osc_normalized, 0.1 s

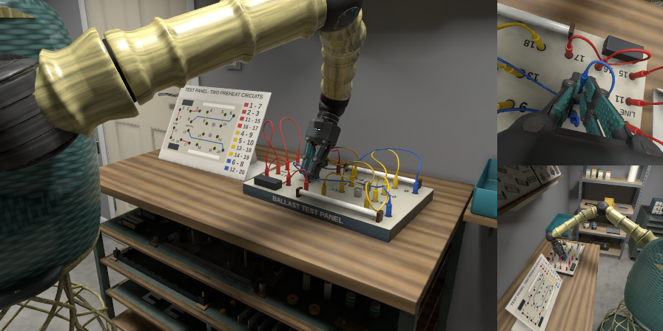R 761 -55 68, -49 -12 -86, -23 97 0, 11. Base. Camera 55 -824 441, 51 80 -33, 84 -55 -2

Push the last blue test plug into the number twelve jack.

[0.020, 0.005, -0.005, 0.016, -0.047, 0.001, 1.00, 0.000, 0.000, 0.000]
